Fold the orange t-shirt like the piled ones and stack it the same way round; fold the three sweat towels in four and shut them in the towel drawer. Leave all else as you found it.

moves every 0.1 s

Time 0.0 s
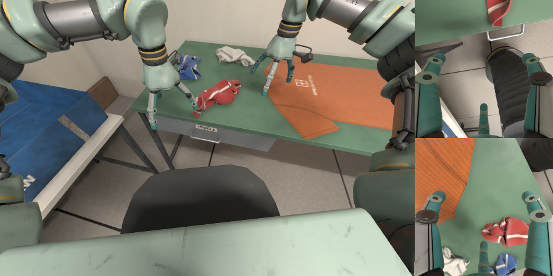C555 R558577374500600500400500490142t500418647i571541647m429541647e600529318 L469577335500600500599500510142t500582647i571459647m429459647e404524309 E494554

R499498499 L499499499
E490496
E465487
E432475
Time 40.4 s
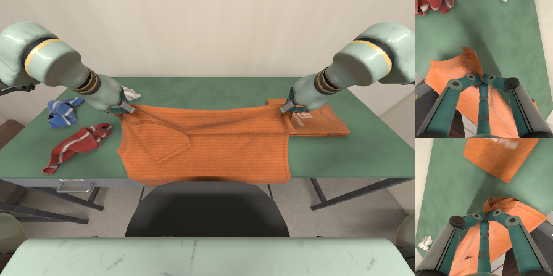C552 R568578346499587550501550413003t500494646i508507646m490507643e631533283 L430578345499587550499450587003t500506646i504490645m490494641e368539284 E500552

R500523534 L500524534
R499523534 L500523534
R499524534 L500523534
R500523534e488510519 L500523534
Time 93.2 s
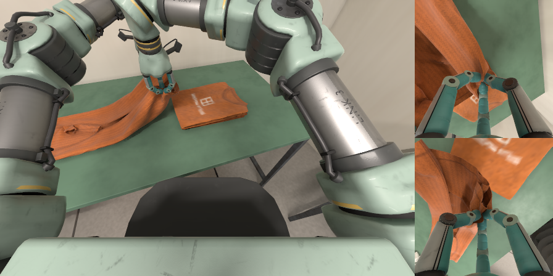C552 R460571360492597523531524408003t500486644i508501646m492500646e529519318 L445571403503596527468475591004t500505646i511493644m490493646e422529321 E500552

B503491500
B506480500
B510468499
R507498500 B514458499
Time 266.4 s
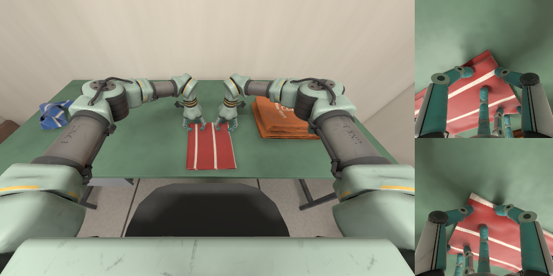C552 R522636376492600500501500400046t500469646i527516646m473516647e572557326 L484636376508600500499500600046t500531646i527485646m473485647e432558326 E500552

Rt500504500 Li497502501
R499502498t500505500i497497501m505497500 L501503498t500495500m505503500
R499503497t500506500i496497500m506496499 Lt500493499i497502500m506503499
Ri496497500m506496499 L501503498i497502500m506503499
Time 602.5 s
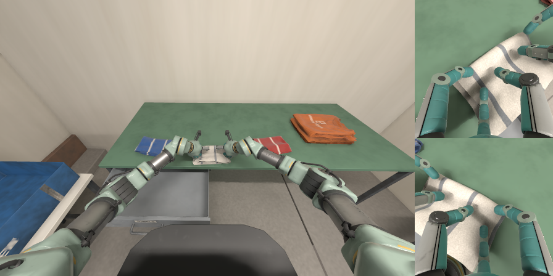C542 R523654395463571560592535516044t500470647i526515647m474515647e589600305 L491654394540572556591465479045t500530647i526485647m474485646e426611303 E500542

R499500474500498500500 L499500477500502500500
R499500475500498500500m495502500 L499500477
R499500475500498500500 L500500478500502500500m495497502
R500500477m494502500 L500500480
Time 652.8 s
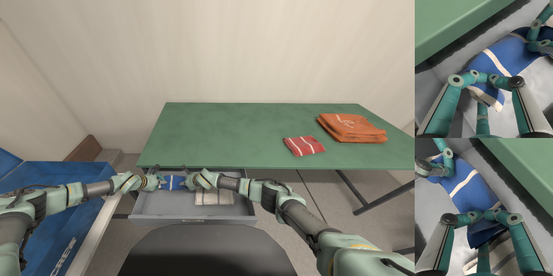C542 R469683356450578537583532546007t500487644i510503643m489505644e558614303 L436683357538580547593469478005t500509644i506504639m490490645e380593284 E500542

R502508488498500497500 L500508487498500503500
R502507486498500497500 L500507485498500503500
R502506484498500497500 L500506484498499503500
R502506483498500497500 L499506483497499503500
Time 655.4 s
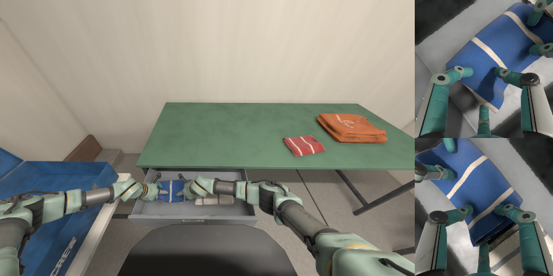C542 R470689345460586530586525544046t500469647i527515647m473516647e556615302 L435689345530587539595475481046t500531646i527484647m473485646e379595281 E500542

L501497499499500501500
R501496499499500499500 L500497499499500501500
R502496499 L500497499499500501500e502495507
R502496497499500499500 L499497497499500501500
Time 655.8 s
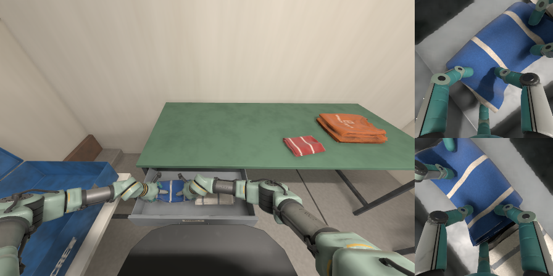C542 R470688345461587529587525543045t500469647i526515647m473516647e555614303 L435688345529588537595476481046t500531646i527485647m473485646e379594281 E500542

R503496493499499498500 L499497493498500501500
R504496488 L497497488498500502500
R505496484499499498500 L495496484498500502500
R506496480 L493496480498500502500
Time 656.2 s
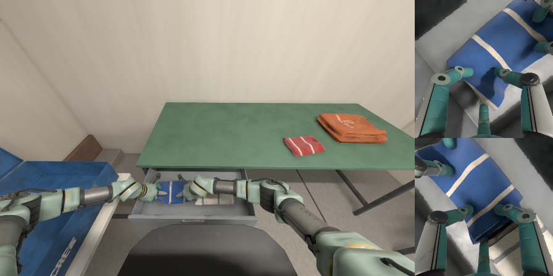C542 R471687342462588528587524544045t500469647i526515647m473516647e557614303 L434688342528589536596477482046t500531646i527485647m473485646e378593281 E500542

R507495477499499498500 L493496478
R508495477 L492496478498500502500
R508494479499498499500 L494496479
R508494483499498499500 L495495483498500502500
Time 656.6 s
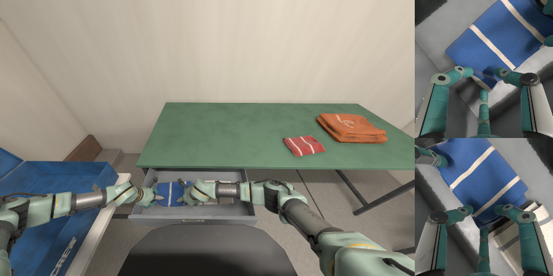C542 R473686335463589527587522545045t500469647i526515647m473516647e560614303 L431687335526590534596479482046t500531646i527485647m473484646e374591277 E500542

R508492487 L497493487
R508487492 L498488492
R508481496500499501500 L499482496500502499500
R509474498501499502500 L501474498501503498500
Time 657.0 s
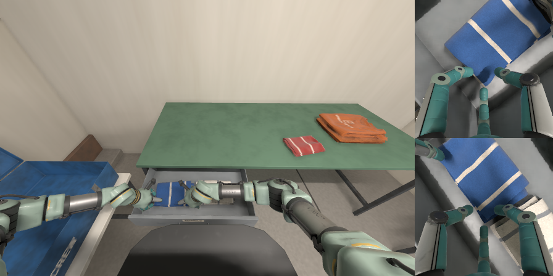C542 R475683332463589526586522546045t500469647i526515647m473516647e564612304 L430684332526591533596479482046t500531646i527485647m473485646e372589275 E500542

R509467498 L501467498502503498500
R511463499502499502500 L502462498503503498500
R513461499502499502500 L503460499503503498500
R518461500502500503500 L507459501503503497500
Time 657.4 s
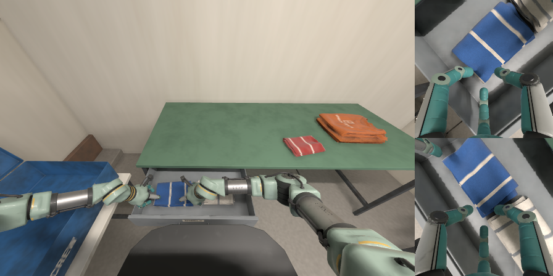C542 R478672332461588527585523547045t500469647i526515647m474516647e570607307 L430673332529589534595477478046t500531646i527485647m473485646e368583273 E500542

R524461502503501504500 L513460502504503497500
R533461506503502504500 L522459505505503496500
R539461508503503505500 L529459507505502496500e501490508
R543462510503503505500 L534459509505502495500e504492513
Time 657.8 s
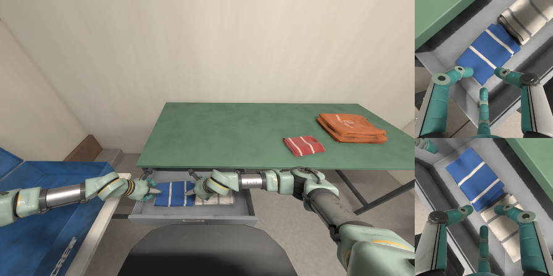C542 R487659333457585530585526546045t500469647i526515647m474516647e582601308 L436660334534586537593475474046t500531646i527485647m473485646e367578272 E500542

R544465510503503505500 L536462509505502495500
R539470510503503504500 L533467508505503495500
R532475508503503504500 L527473507505502496500
R520483505 L518482504
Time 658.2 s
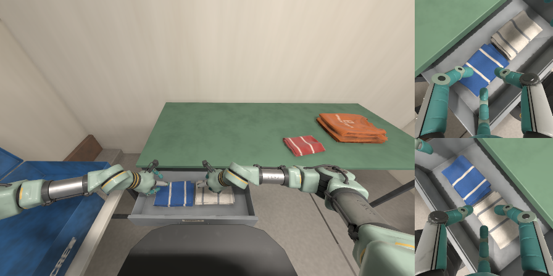C542 R500649337454582535585529544045t500469647i526515647m474516647e596595304 L446649337539582541591471470046t500531646i527485647m473485646e368577276 E500542

L509491501502501498500
L504496500
hold
R501499499
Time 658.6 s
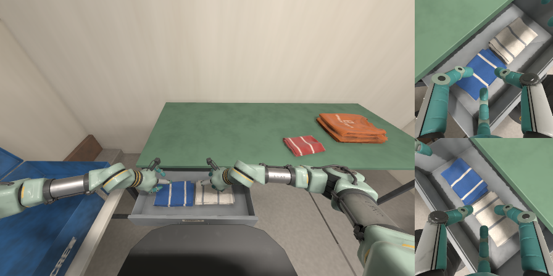C542 R502647338454581536585529544045t500469647i526515647m474516647e598594303 L449647338541581542590470469046t500531646i527485647m473485646e368577277 E500542

hold
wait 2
R502500499
hold
hold
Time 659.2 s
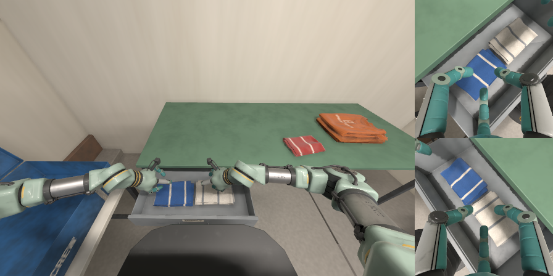C542 R503647338454581536585529544045t500469647i526515647m474516647e599594303 L449647338541581542590470469046t500531646i527485647m473485646e368577277 E500542

hold
hold
B500497500
B501491500
B501483500
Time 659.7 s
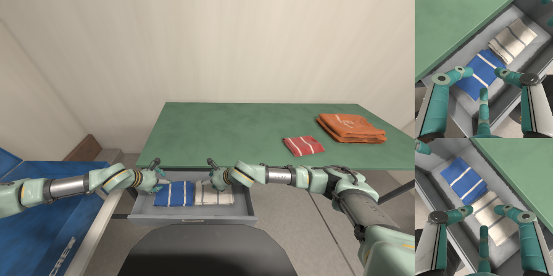C542 R503647338454581536585529544045t500469647i526515647m474516647e600594303 L449647338541581542590470469046t500531646i527485647m473485646e370577277 E500542

B502476500
B502469500
B503463500
B503458501
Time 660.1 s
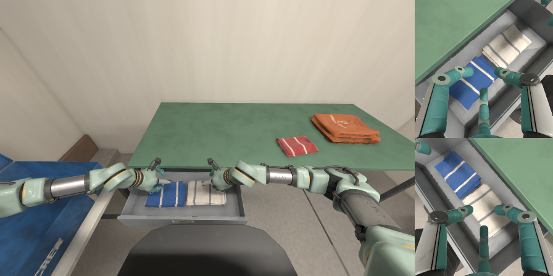C542 R504647338454581536585529544045t500469647i526515647m474516647e600594303 L449647338541581542590470469046t500531646i527485647m473485646e369577277 E500542

B503453501
B503447500
B504442500
B505438500
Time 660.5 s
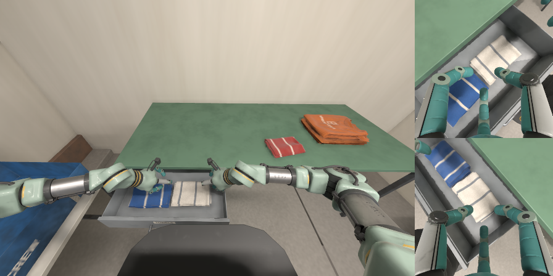C542 R503647338454581536585529544045t500469647i526515647m474516647e600594303 L449647338541581542590470469046t500531646i527485647m473485646e369577277 E500542

B505435501
B505432501
B505430500
B505429500
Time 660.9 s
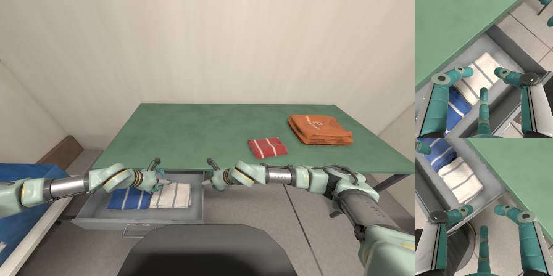C542 R503647338454581536585529544045t500469647i526515647m474516647e599594303 L449647338541581542590470469046t500531646i527485647m473485646e368577277 E500542

B505428501
B505427501
B505427500
B505429500
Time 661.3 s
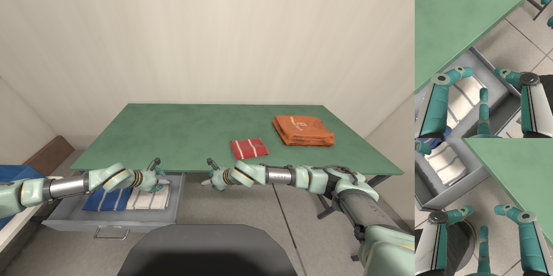C542 R503647338454581536585529544045t500469647i526515647m474516647e599594303 L449647338541581542590470469046t500531646i527485647m473485646e368577277 E500542

B505431500
B505433501
B505436501
B504440500
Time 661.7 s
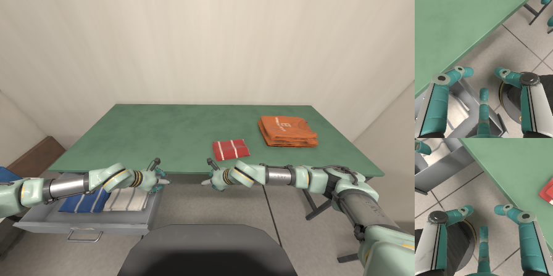C542 R503647338453581536585529544045t500469647i526515647m474516647e598594303 L448647338541581542590470469046t500531646i527485647m473485646e368577277 E500542

B504444500
B504449501
B503455501
L498499499 B502460500
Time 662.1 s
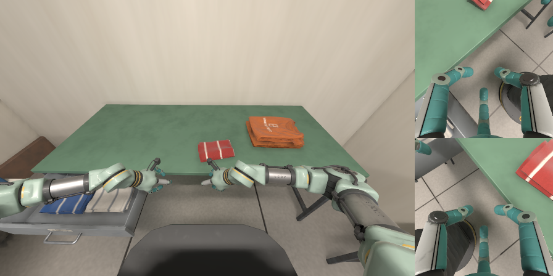C542 R502647338453581536585530544045t500469647i526515647m474516647e598594303 L448647338541581542590471469046t500531646i527485647m473485646e367577276 E500542

B502466500
B502472500
B502479500
B501486500
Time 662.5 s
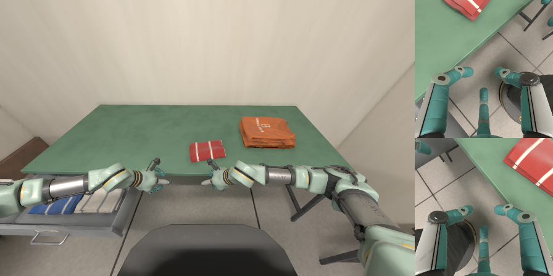C542 R502647338453581536585530544045t500469647i526515647m474516647e598594303 L448647338541581542590471469046t500531646i527485647m473485646e367577277 E500542

B501493500
hold
hold
hold
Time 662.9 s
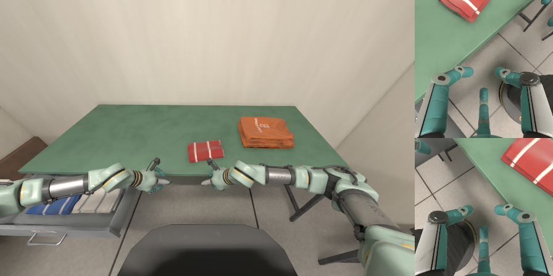C542 R503647338454581536585529544045t500469647i526515647m474516647e599594303 L448647338541581542590470469046t500531646i527485647m473485646e368577276 E500542

hold
hold
hold
hold
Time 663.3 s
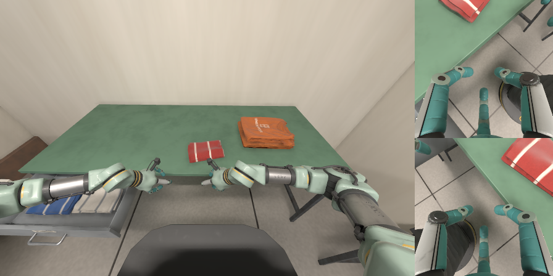C542 R503647338454581536585529544045t500469647i526515647m474516647e599594303 L448647338541581542590470469046t500531646i527485647m473485646e368577277 E500542

hold
R501499500 L501499500
R506499508501501501500 L503498507501501499500
R513498518502502503500 L506498516502501498500
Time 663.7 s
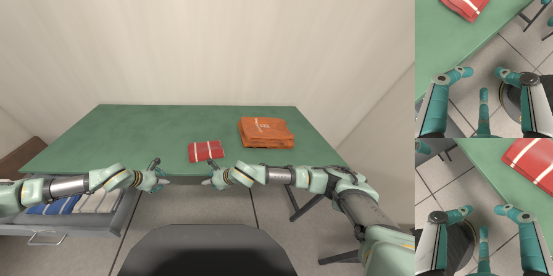C542 R503647339454581536585529544045t500469647i526515647m474516647e599594303 L449647338541581542590470469046t500531646i527485647m473485646e368577277 E500542

R520498530503503504500 L509498525503501497500
R526498538504503504500 L512499532504502496500
R529499544504503504500 L514499537504502496500
R532498548504503504500 L515498540504502496500
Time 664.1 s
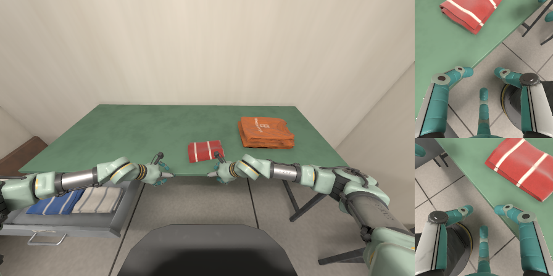C542 R510647350451578540585531542045t500469647i526515647m474516647e604593300 L452647348545577544588468466046t500531646i527485647m473485646e372579282 E500542

R533498550504504504500 L515498542504501496500
R534497552504504504500 L515498543504501497500
R534498551504504504500 L515498543504502497500
R533498550504503504500 L515497542504502496500e524501527
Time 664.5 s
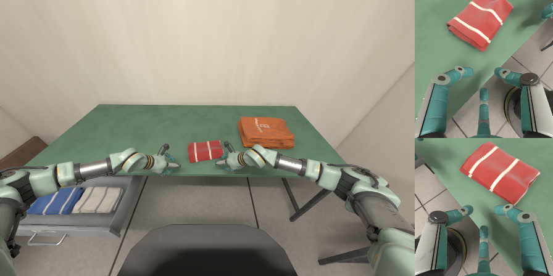C542 R521647367450574545585534540045t500469647i526515647m474516647e606591299 L457647362549574546586466463046t500531646i527485647m473485646e378580290 E500542

R530497546504503504500 L514498539505502496500e524500526
R527497541504504504500 L512498536505501496500e522501522
R522497534504504504500 L510498530505501497500
R518498526504504504500 L507498523504501497500
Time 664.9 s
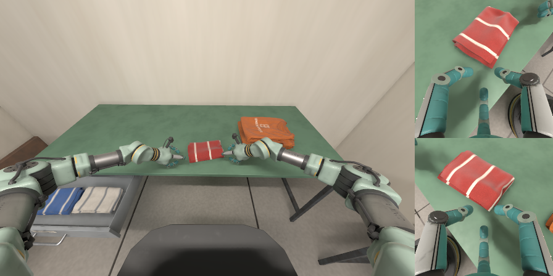C542 R530647381448570550585536538045t500469647i526515647m474516647e606589300 L461647375553569549584464459046t500531646i527485647m473485646e385581297 E500542

R511498516 L505498513
R506499507
hold
hold
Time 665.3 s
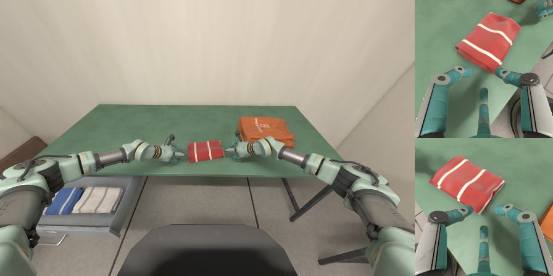C542 R532646386448567553585537537045t500469647i526515647m474516647e605590300 L462646378555567550583463458046t500531646i527485647m473485646e387581298 E500542

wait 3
R499498498
hold
R498498498
hold
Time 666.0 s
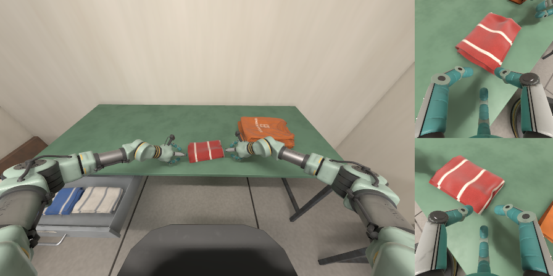C542 R532646386448567553585537537045t500469647i526515647m474516647e605590300 L462646378555567550583463458046t500531646i527485647m473485646e387581298 E500542

hold
hold
R496498505500502500500 L506498505500498500500
R491497511500504500500 L512498511499496500500
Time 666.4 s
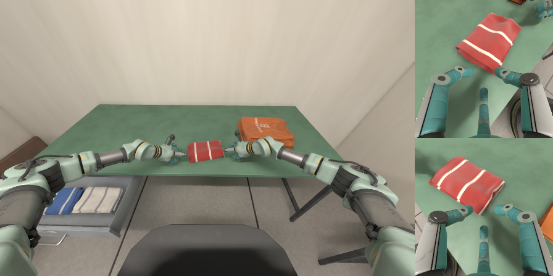C542 R531646387448567553586537536045t500469647i526515647m474516647e605590301 L463646379555567550583463459046t500531646i527485647m473485646e387581299 E500542

R485496518499506499500 L519498518499494501500
R481497523499507499500 L523498523499493501500
R478496526499507499500 L526498527499492501500
R477496528499507499500 L528497528499492501500
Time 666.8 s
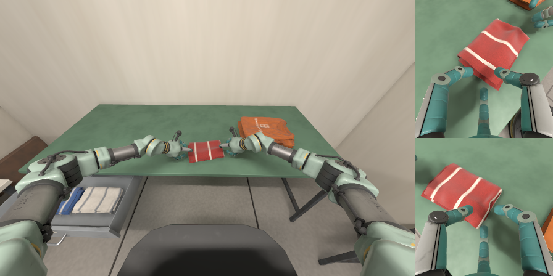C542 R525646395453568556588537529045t500469647i526515647m474516647e597590306 L470646387550568553586463466046t500531646i527485647m473485646e395583304 E500542

R477495528499507498500 L528497528499492502500
R478496526499507498500 L526497526499492502500
R480497523499507498500 L523498523499492502500
R483497520499507499500 L520498520499493501500
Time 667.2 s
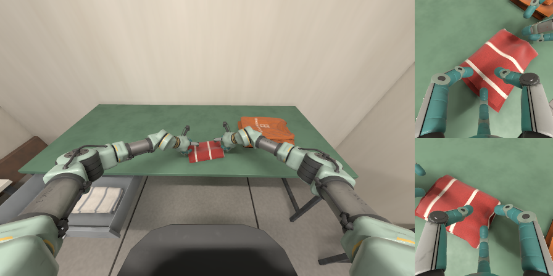C542 R519645404458570558591536522045t500469647i526515647m474516647e585589312 L478646396544570556590464474046t500531646i527485647m473485646e407584311 E500542

R486501516499506499500 L516501517499494501500
R488505513499505500500 L513505513500494501500
R491509510500505500500 L510510509500495500500
R493511507500505500500 L507513506500495500500
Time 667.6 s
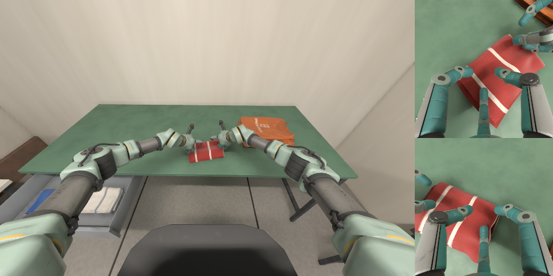C542 R515647409462571560592536516045t500469647i526515647m474516647e576589315 L482649401540571558591465480046t500531646i527485647m473485646e415585314 E500542

R496512503 L504512503
R498511500 L502510500
R500510498 L500507499
R500509498 L501506498
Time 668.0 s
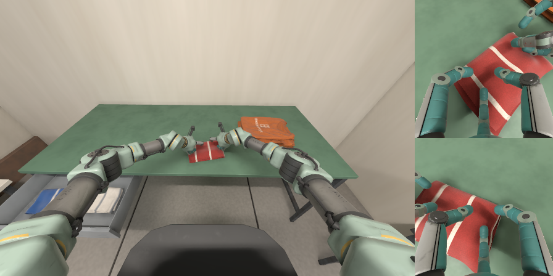C542 R514652409464571560592536514045t500469647i526515647m474516647e572592315 L482652402539571559592464482046t500531646i527485647m473485646e418588314 E500542

R500507498 L501505498
R500506498 L501504498
hold
Rm499500500 L500501498
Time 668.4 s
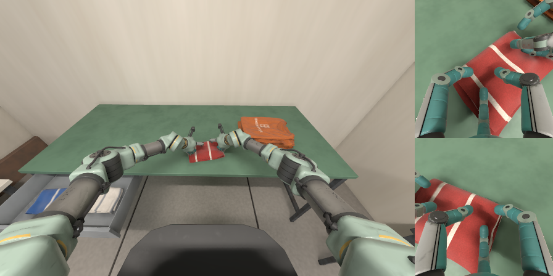C542 R514654410464571560592536514044t500469647i526515647m475515646e570593315 L482654402539571559592465482045t500531646i527485647m474485646e419589314 E500542

hold
Lm499500501
Rm497501501
hold
Lm498499501
R500500497 L501500498
R500500496m496501501 L501500497m497499501
R500500494 L501500495501501500500
